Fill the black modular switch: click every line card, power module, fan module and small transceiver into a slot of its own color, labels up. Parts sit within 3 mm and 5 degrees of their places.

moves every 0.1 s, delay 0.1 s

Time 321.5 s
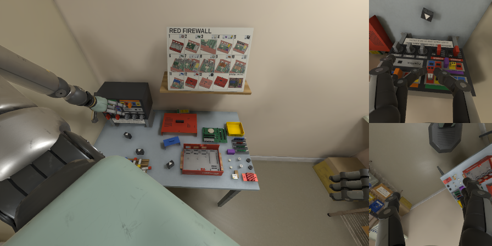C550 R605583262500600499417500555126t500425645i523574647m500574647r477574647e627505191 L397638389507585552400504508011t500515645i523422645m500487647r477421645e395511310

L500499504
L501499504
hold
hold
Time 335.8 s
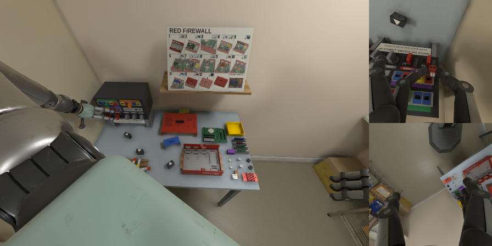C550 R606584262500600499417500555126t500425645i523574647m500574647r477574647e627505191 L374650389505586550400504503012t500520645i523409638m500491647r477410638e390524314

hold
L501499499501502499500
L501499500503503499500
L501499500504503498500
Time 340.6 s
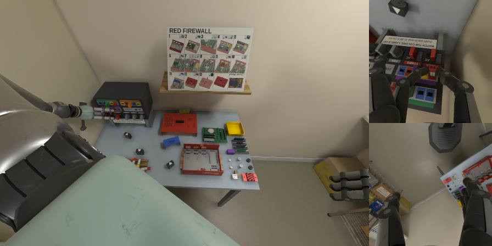C550 R606584262500600499417500555126t500425645i523574647m500574647r477574647e627505191 L375651393517576563401511513011t500520645i523410638m500491647r477410638e387532313

hold
L501499498
L501499499
L501499501
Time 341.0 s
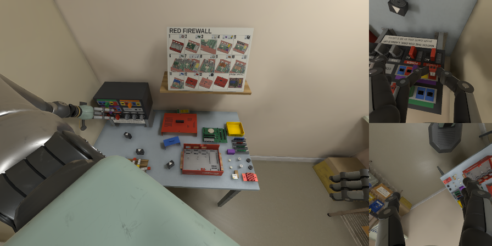C550 R606584262500600499417500555126t500425645i523574647m500574647r477574647e627505191 L375651393517576563401511513011t500520645i523410638m500491647r477410638e387532313

L501498503500499501500
L501498505499499502500
L501498504
L501498502
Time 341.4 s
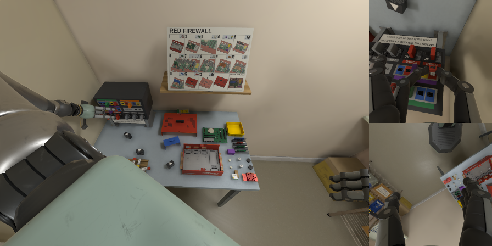C550 R606584262500600499417500555126t500425645i523574647m500574647r477574647e627505191 L375651395515577563401509512011t500520645i523410638m500491647r477410638e387532313

hold
hold
Lt500498499m500505498r500499500
Lt500499500m500502499
Lt500501500m500499500r500501500
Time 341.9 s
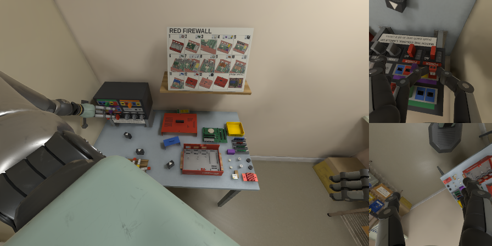C550 R606584262500600499417500555126t500425645i523574647m500574647r477574647e627505191 L375651396515577562401509512012t500520645i523410638m500491647r477409638e387532313

Lr500501500
Lt500501500m500499500
Lt500501500m500499500
Lt500503500m500497500
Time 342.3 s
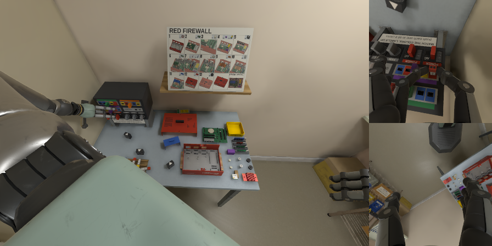C550 R606584262500600499417500555126t500425645i523574647m500574647r477574647e627505191 L375651396515577562401509512015t500521645i523410638m500489647r477410638e387532313

Lt500506500i500496497m500493500r500496498
Lt500504500i500492494m500491500r500493496
Lt500502500i500491494r500493495
Lt500499500i500493495r500492494
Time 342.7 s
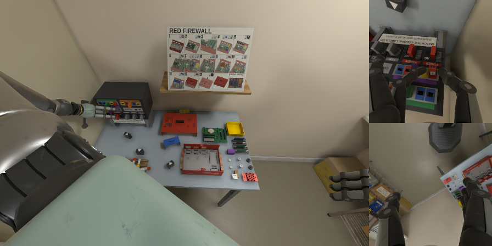C550 R606584262500600499417500555126t500425645i523574647m500574647r477574647e627505191 L375651396515577563401509512026t500526645i523405635m500482647r477405635e387532313

Lt500498500i500495496
L500499498t500497500r500495496
L500499493499504502500i500496496
L500499488499508503500i500496496
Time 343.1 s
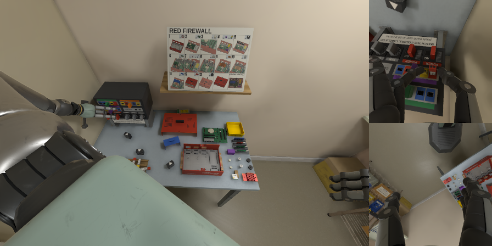C550 R606584262500600499417500555126t500425645i523574647m500574647r477574647e627505191 L375651396515577562401509513026t500524645i523401632m500480647r477399630e387532313

L501498484498512504500
L503499482498514505500i500497498
L506499486498514505500
L508500491498512504500i500496497
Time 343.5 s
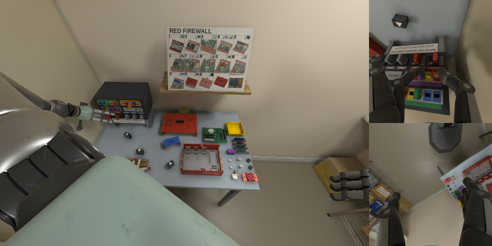C550 R606584262500600499417500555126t500425645i523574647m500574647r477574647e627505191 L376651389520580557405503530025t500523645i523400631m500480647r477398629e388530314

L507500496498509503500i500498498
L505500501499506502500
L503499508
L502499514i500498498
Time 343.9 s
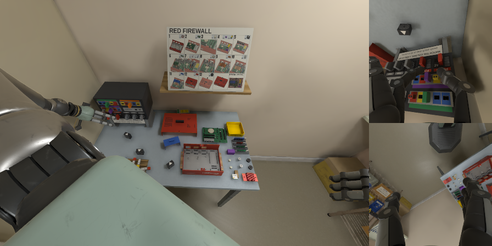C550 R606584262500600499417500555126t500425645i523574647m500574647r477574647e627505191 L379651389524582552409500542025t500523645i523399631m500480647r477398629e389529315

L501499516
L501498518
L501499515
L501499513
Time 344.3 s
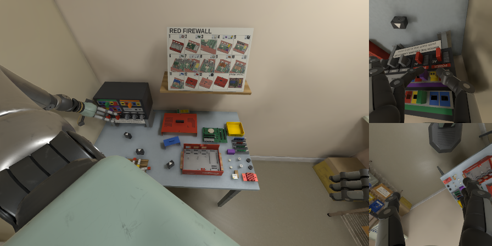C550 R606583262500600499417500555126t500425645i523574647m500574647r477574647e627505191 L379651396524582552409500541024t500521645i523399631m500480647r477398629e388532316

L502498514
L503498516
L504497515t500507502
L505497514t500509503
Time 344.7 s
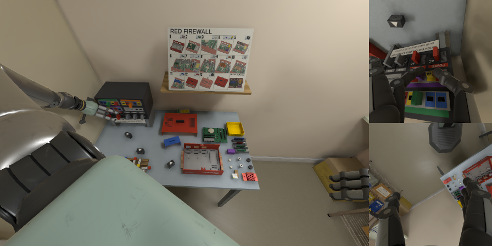C549 R606583262500600500417500555126t500425645i523574647m500574647r477574647e628505193 L378652400523583551409500540018t500515642i523399631m500480647r477398629e389535318

Lt500511504
Lt500513504
Lt500515505
L507497515t500516505
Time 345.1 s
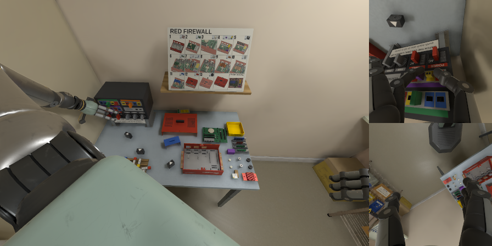C549 R606583262500600500417500555126t500425645i523574647m500574647r477574647e628505193 L378652400522583551408500540018t500516642i523399631m500480647r477398629e389535318

L507497517t500517505
Lt500518506
Lt500519506
Lt500520506
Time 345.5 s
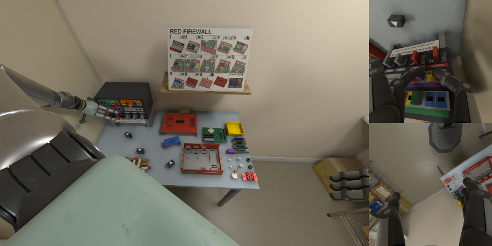C549 R606583263500600500417500555126t500425645i523574647m500574647r477574647e627505194 L378652400522583551408500540020t500517643i523399631m500480647r477398629e389535319

L506498518t500521506
L506498516t500522506
L506498506t500523506
L505499493t500523505
L505501476
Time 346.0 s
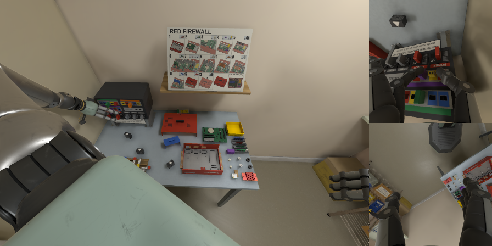C550 R606584262500600500417500555126t500425645i523574647m500574647r477574647e627505193 L379651397523582552409500541028t500525646i523399631m500480647r477398629e388533317

L507504460500500500500
L515507450499498499500t500496499e505483498
L524508449500497499500t500486497
L529509452499497500500t500484497
